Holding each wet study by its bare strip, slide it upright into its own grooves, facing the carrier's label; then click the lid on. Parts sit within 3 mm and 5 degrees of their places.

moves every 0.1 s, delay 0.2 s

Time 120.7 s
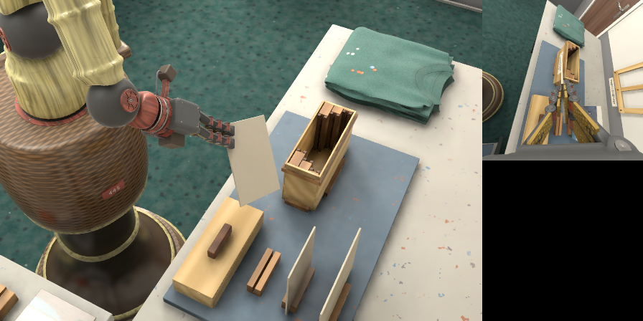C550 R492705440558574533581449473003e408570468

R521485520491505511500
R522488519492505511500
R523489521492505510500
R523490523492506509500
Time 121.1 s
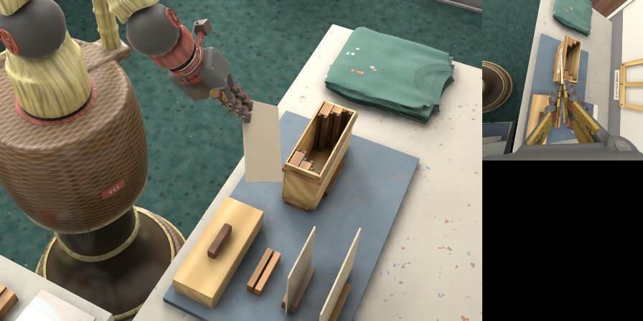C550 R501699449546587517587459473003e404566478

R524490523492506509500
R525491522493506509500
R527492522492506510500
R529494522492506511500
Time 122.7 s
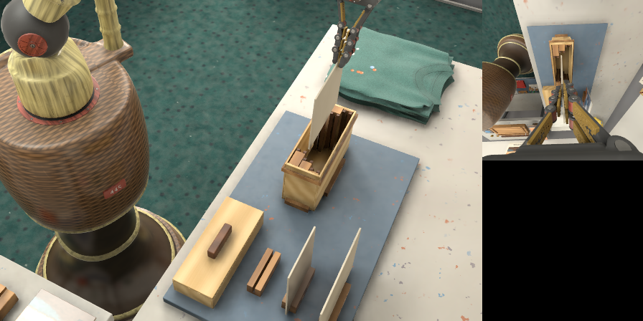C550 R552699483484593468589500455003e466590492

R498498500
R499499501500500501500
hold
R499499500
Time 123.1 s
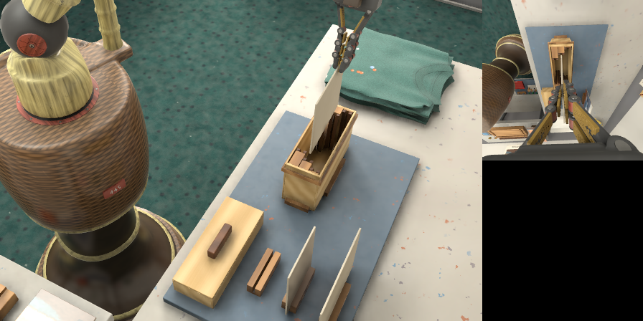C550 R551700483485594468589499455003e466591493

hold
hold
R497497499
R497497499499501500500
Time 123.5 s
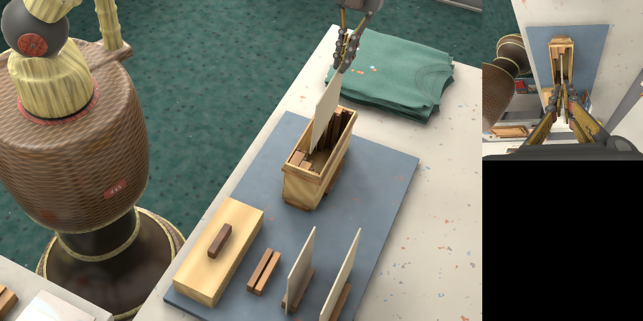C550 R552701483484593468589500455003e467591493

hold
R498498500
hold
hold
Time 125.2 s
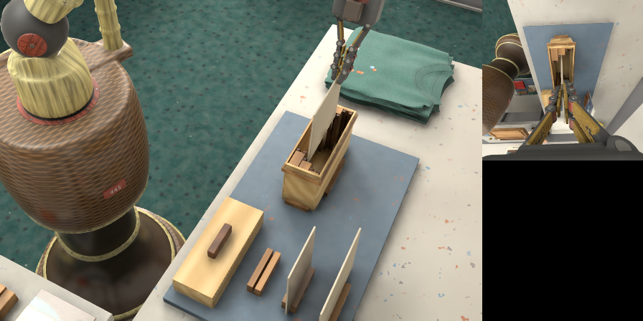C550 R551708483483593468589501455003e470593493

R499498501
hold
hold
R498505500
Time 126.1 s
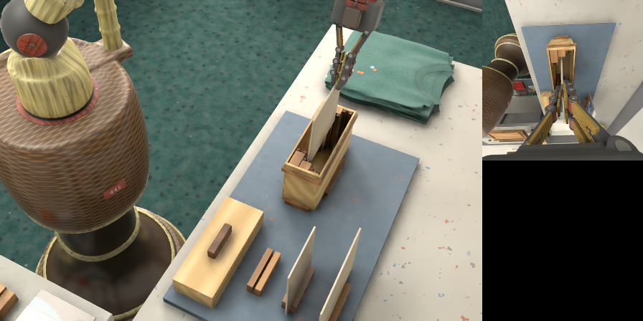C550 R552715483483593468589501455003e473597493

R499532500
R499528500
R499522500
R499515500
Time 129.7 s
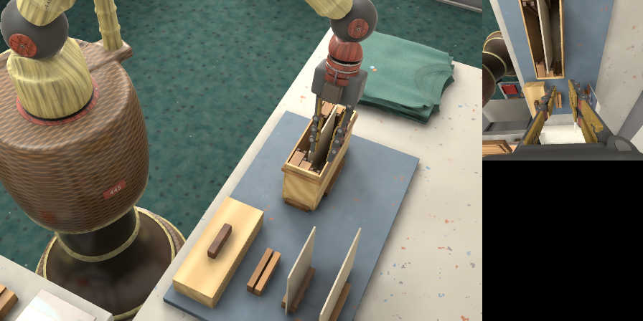C550 R540723438491598481589499455028e462589467

R483499445506500495500
R483499444506500495500
R483498445505500496500
R484498447505499497500
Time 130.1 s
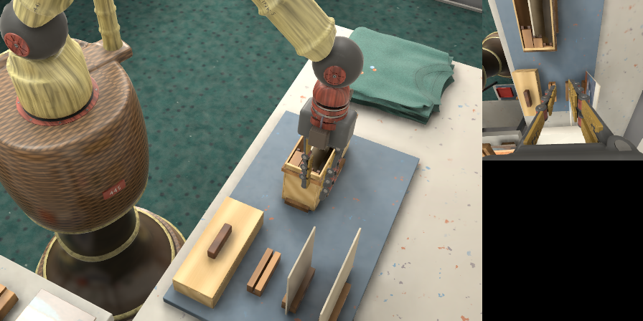C550 R533723415498600491589498455028e457589453

R486499455504499497500
R489499466502500498500
R493498480501500499500
R496497493
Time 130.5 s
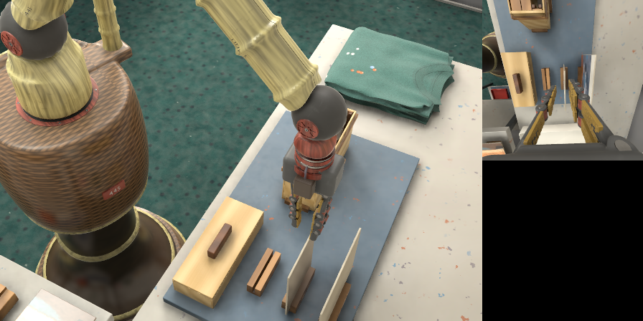C550 R528723394503600499589497455028e454592442

hold
hold
hold
R499506499499501500500
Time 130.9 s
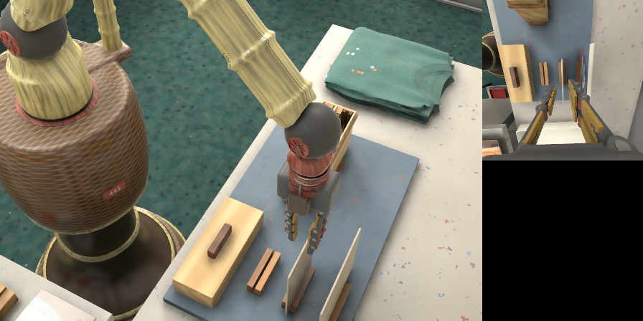C550 R527723390503600499589497455028e454592441

R499513499
R499520500
R499521500
R499521500
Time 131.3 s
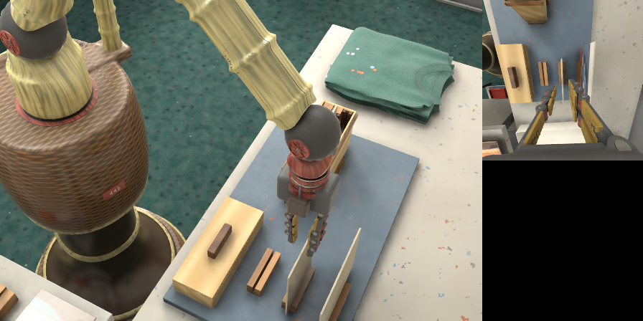C550 R527727390503600498589497455028e456594440

R499518500
R499513500
R499508500
R499503500
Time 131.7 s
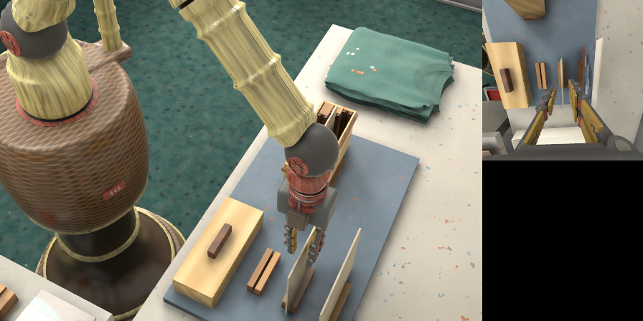C550 R527736390502600498589497455028e459598438

hold
hold
R498498500500500500472
hold
hold
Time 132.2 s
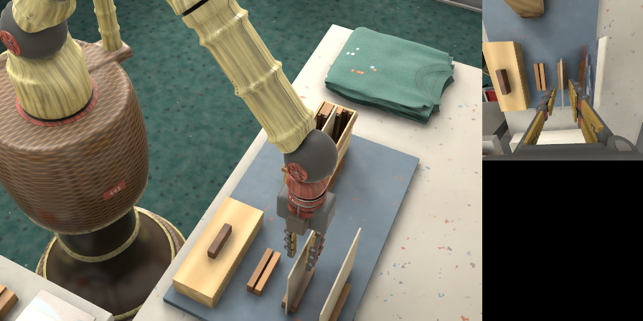C550 R527738390503600498589497455028e459599437

hold
hold
hold
hold
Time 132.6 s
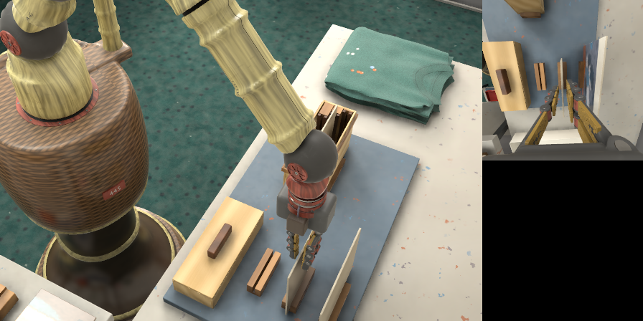C550 R527738390503600498589497455009e459599437

hold
hold
hold
R499497500
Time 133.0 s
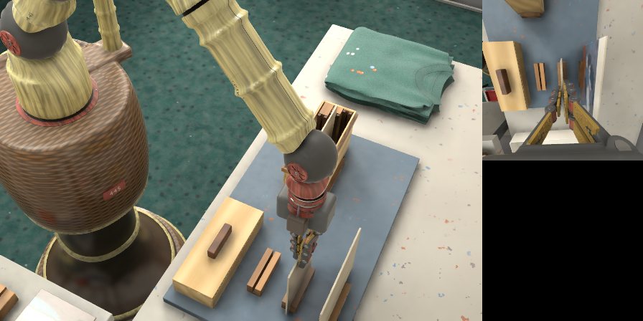C550 R527738390503600498589497454003e459599437

R498490501
R498481501
R498471501
R498464501
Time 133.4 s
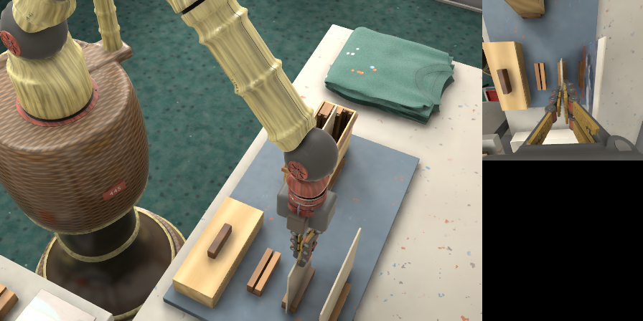C550 R527735390503600498589497455003e458597438

R497455503
R498448506
R499446512
R500449520500500501500
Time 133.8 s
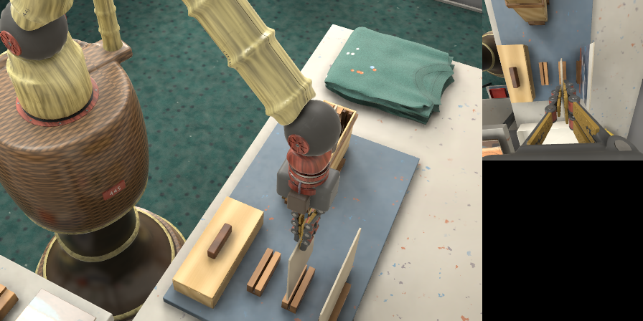C550 R526717391503600498589496455003e452589443

R502455530
R504462539501500501500
R506473546
R507481550501500501500
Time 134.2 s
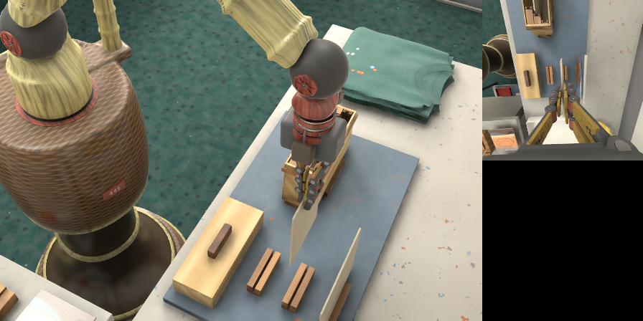C550 R528699403502600498589497454003e445581453

R508490553
R508495554
R508497554
R507498554502500500500
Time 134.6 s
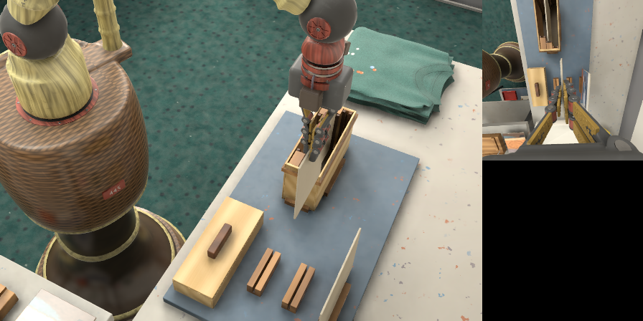C550 R531694425501600498589498454003e443578463

R507498555
R508499555
R508498554501499501500
R508500553
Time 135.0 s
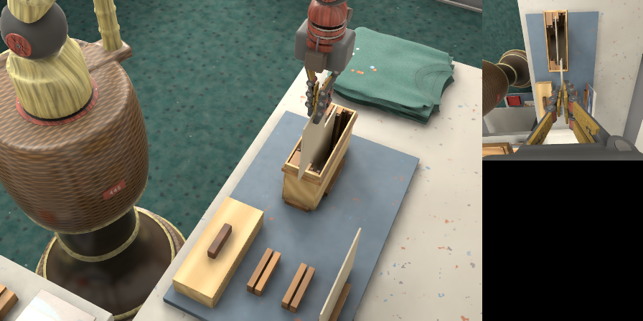C550 R535694447501600498589499454003e443576471

R507506550501500500500
R506514545
R503518529
R501517513
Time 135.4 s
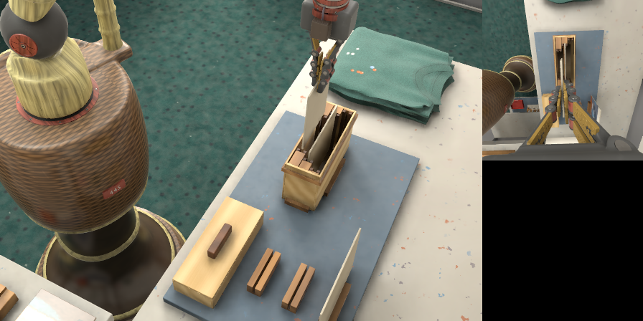C550 R538697468499600498589500455003e446577478

R499510503
hold
R498498500
hold
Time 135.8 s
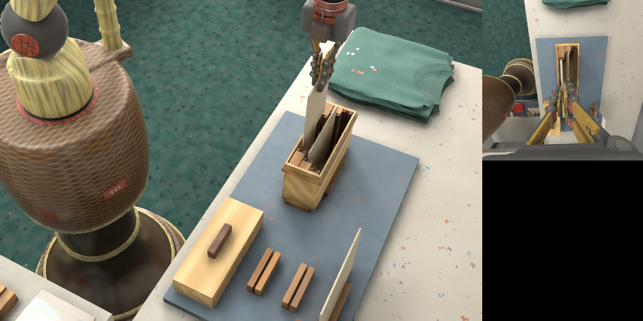C550 R539702472500600499589500455003e448579479

hold
R499503500
R498507500501501500500
R498509500
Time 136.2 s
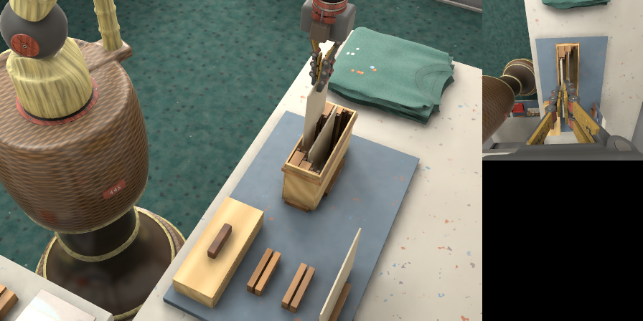C550 R539703472500600499589500455003e448579479

R499508500
R498508500
R498507500
R498503500
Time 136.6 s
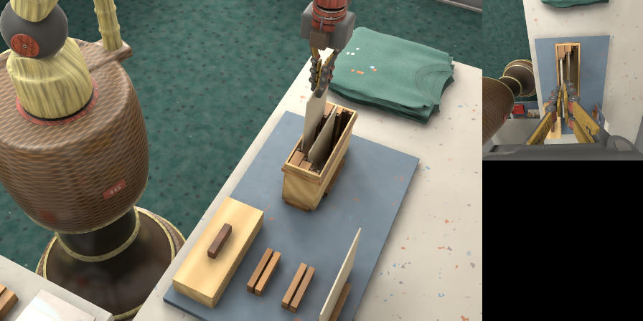C550 R539707472500600500589500454003e450580479

hold
hold
R499505500
R499513500
R499523500500501501500
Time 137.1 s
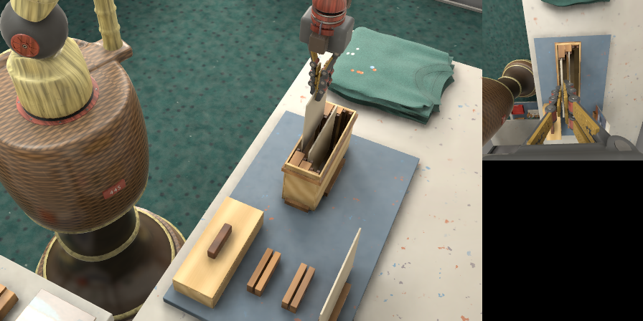C550 R539709472500600500589500454003e451581479

R499528500
R499533500
R499534500
R499531500
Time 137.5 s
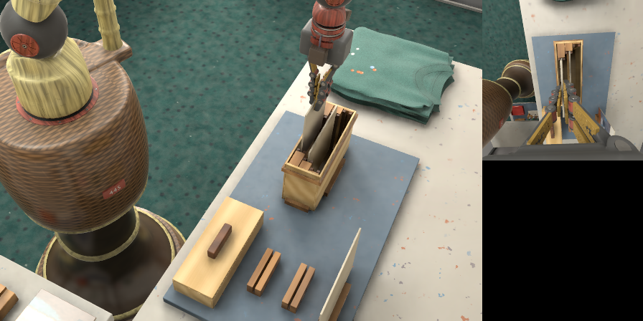C550 R539719472498600500588501453003e458586478

R499527500
R499521500
R499515500
R499510500
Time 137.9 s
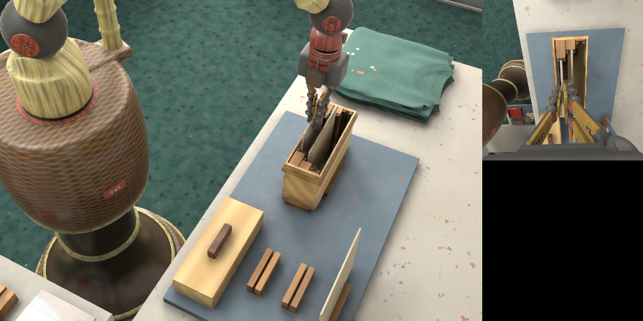C550 R539733472499600500589501454003e464591478

R499507500
hold
hold
hold
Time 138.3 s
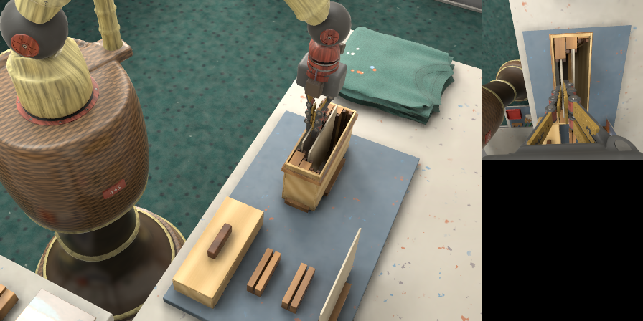C550 R539738472499600500589501454003e466593478

R499498499500500500510
R499498499500500500504
R499493500
R498482500500501499500
R498470494
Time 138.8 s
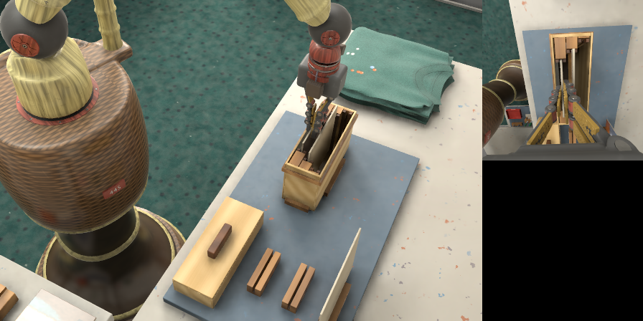C550 R539738472498600500589502454003e466593477

R498461484
R499466470
R501479455
R502493447
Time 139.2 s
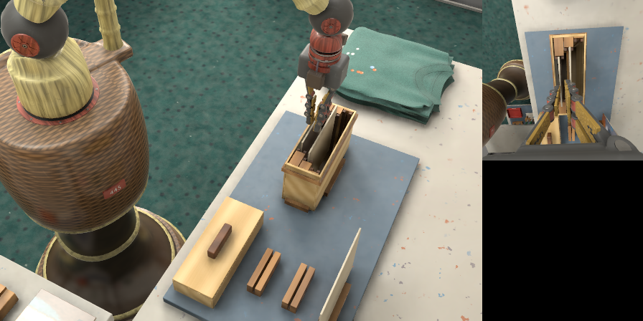C550 R539725467499600500588501453010e459587475

R502499444499500500500
R501499444
R500498445499499499500
R501498445
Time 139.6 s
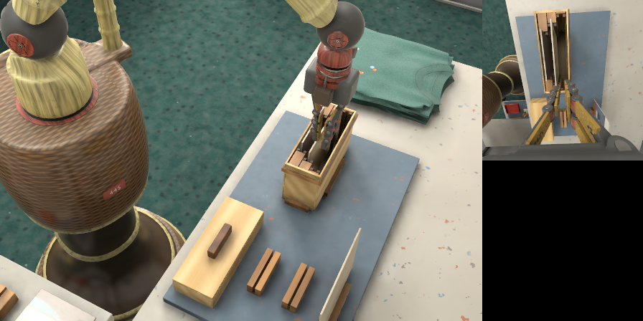C550 R541723445499600500588501453010e460589465

R501498445499500499500
R501498444498500499500
R501498445
R501498445
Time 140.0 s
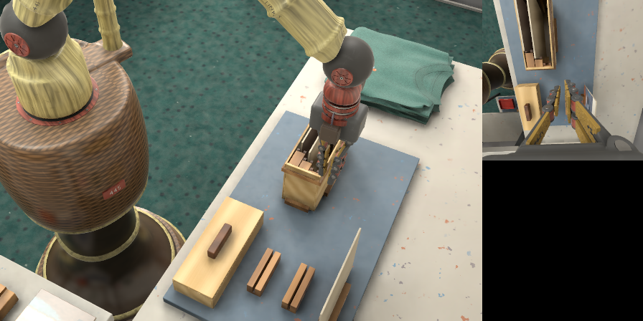C550 R542723422500600501589500454010e461593454

R501498445499500499500
R501498446499500498500
R501498448
R500498456498499499500
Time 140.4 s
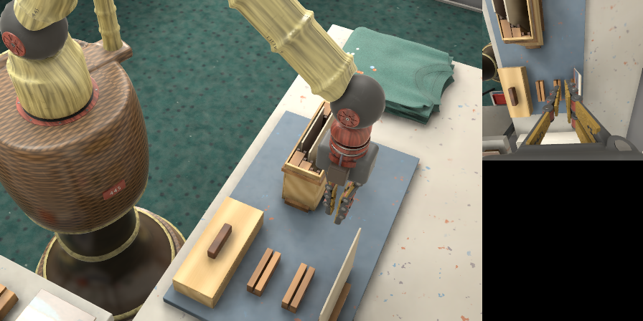C550 R543723399501600500589499454010e463599443

R500499467
R500498481
R499498493
hold
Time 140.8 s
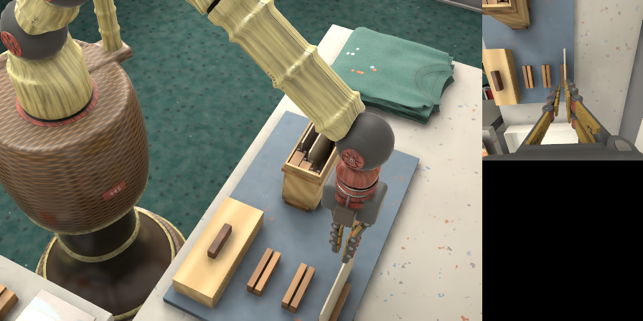C550 R544723382502600499589498455010e465604436

hold
hold
R499505499500500500518
R499513499
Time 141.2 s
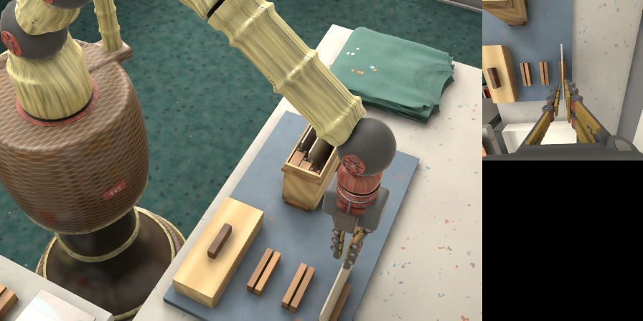C550 R544723381502600498589497455010e465604436

R499521499
R499523499500500499500
R499521499
R499518500
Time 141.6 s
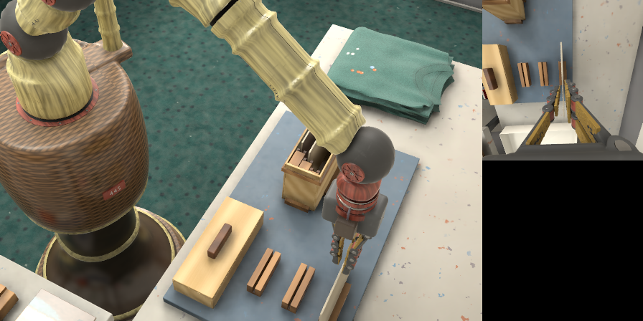C550 R544729381502600498589498455012e467608434

R498513500
R499509500
R499503500
hold
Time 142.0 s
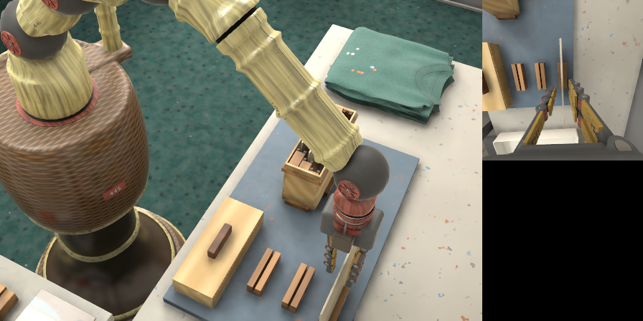C550 R545737381503600498589497455028e469611432

hold
R498497500500500500472
hold
hold
hold
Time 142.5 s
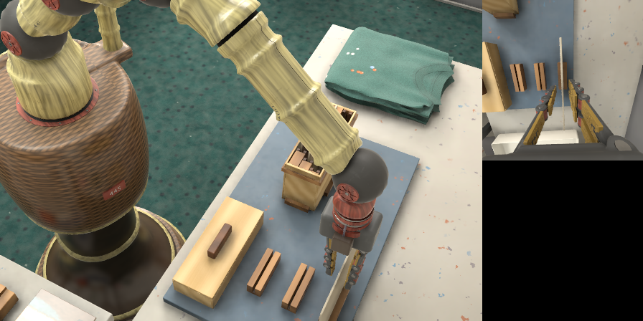C550 R545738381503600498589497455028e469611432

hold
hold
hold
hold
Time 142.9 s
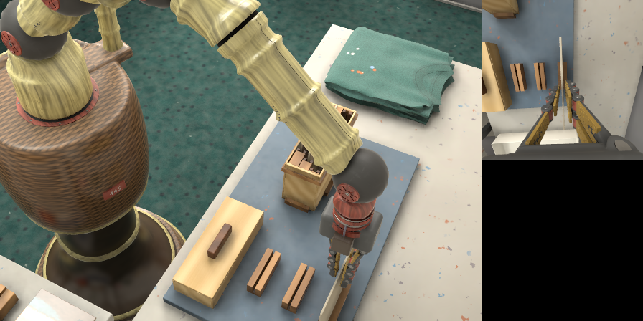C550 R545738381503600498589497455005e469611432

hold
hold
R499497501
R498490501
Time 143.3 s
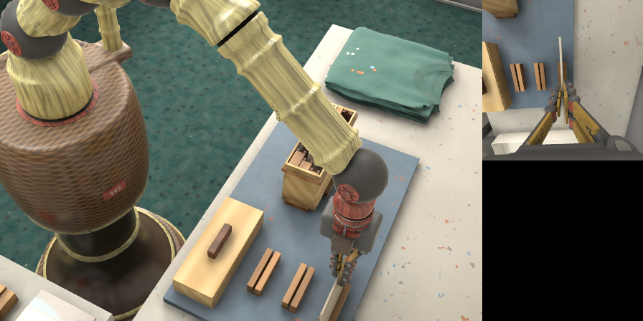C550 R545738381503600498589497455003e469611432

R498481501
R497470500
R497463501
R497454503
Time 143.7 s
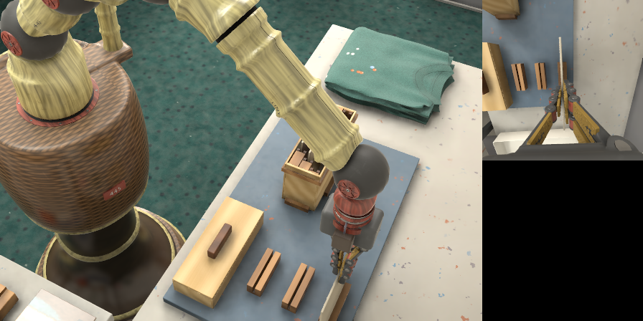C550 R545733381503600498589497455003e467608434

R498447506
R498444513
R499447522501501501500
R500455533
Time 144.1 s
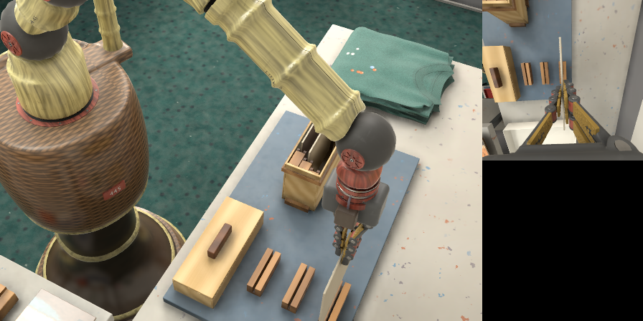C550 R544714382503600498589497455003e461599439

R502463542501500501500
R502474549
R502483553501500501500
R502491555
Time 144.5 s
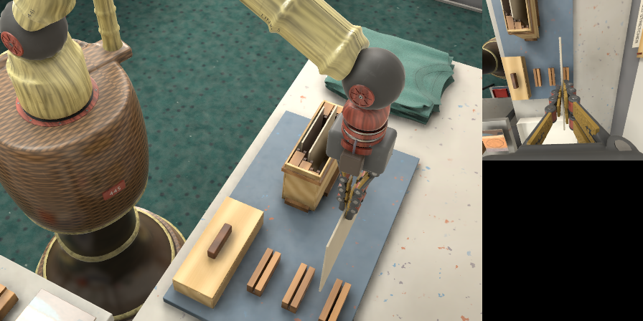C550 R545697397502600499589498454003e456590449

R503495556501500501500
R503498556501500501500
R503498556
R503498556
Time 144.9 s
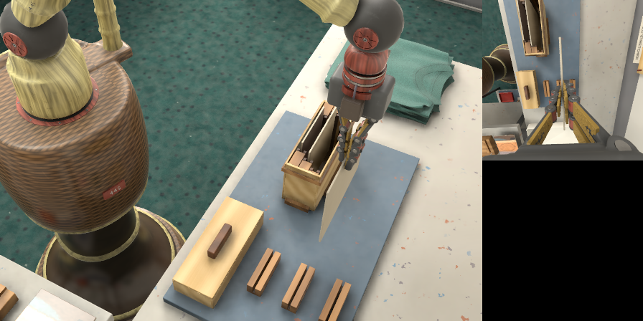C550 R546694420500600499589499454003e454585460

R503497556502500500500
R503498556502501501500
R503500555
R503506553
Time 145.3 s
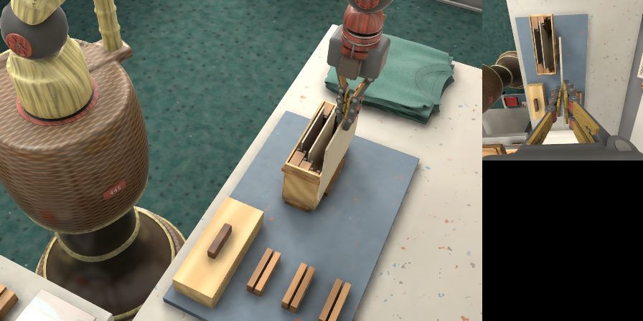C550 R548694443500600500589500454003e453583469

R502513547
R501518531
R500518514
R499510503
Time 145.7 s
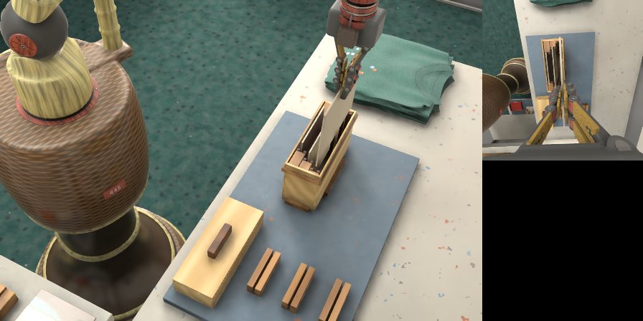C550 R549698464499600500588501453003e455584476

hold
R498497500
hold
hold
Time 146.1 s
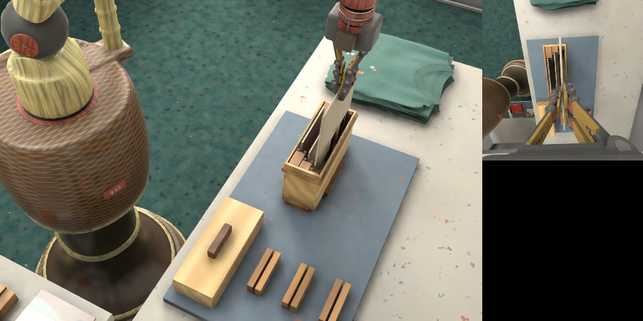C550 R550702466499600500588501453003e456585476

hold
R499503500500499500500
R498507500
R498509501499499500500
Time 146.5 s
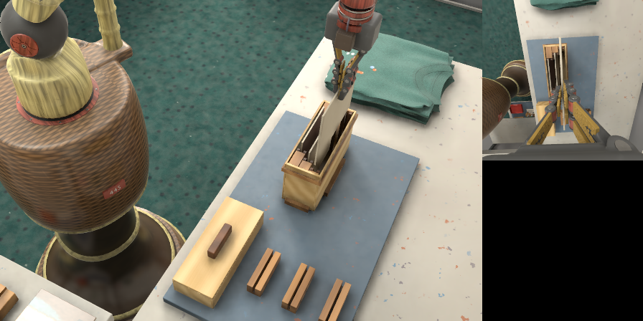C550 R550702466499600500588501453003e457585476

R498508501
R499507501
R499506500
R498503499
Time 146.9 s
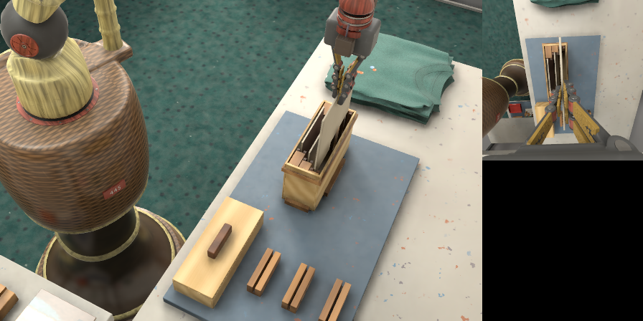C550 R550707467499600499589501454003e458586477

hold
R498498500
hold
R499499501
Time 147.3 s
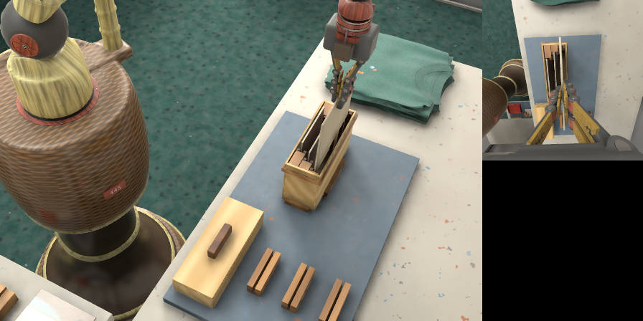C550 R550709466499600499589501454003e459587476

R499505500
R498513500
R498522499
R498528500500500499500
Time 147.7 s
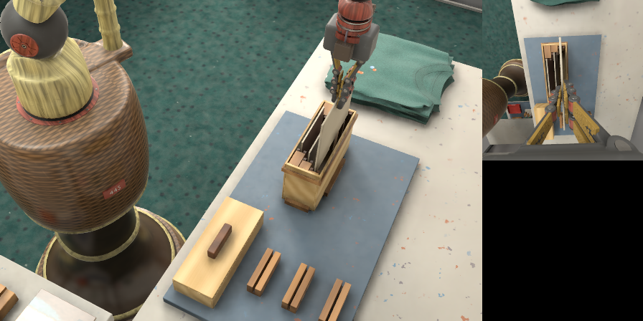C550 R550711466499600499589501454003e460588476

R499532500
R499533500
R499532500
R499527500
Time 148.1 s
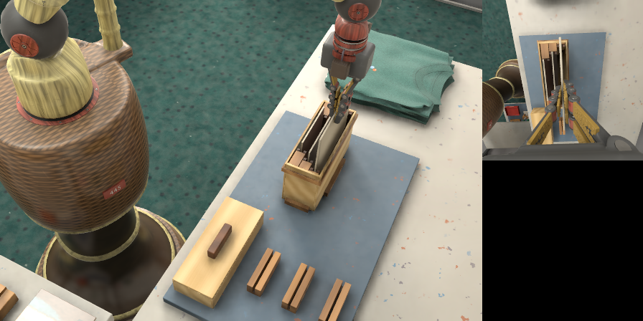C550 R550723466499600499589500454003e465593476

R499521500
R498515500
R498509500
R499505500
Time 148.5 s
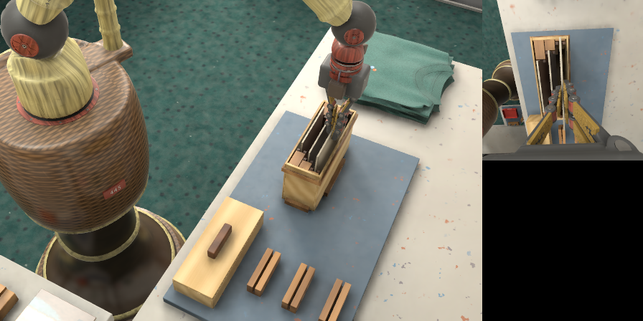C550 R550735466499600499589500454003e470597475

R499502500
hold
hold
R499499500500500500510
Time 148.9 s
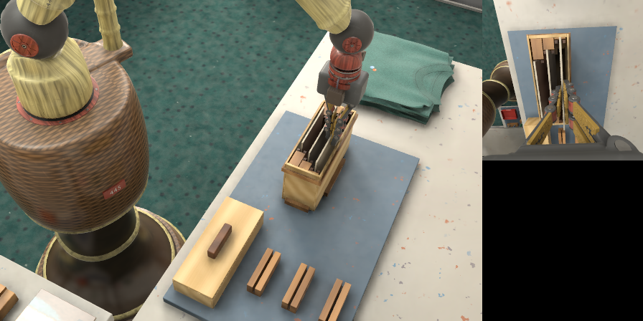C550 R550738466499600500589500454003e471598475

R499499500500500500504
R498492500
R498481500
R493469495
R483461488
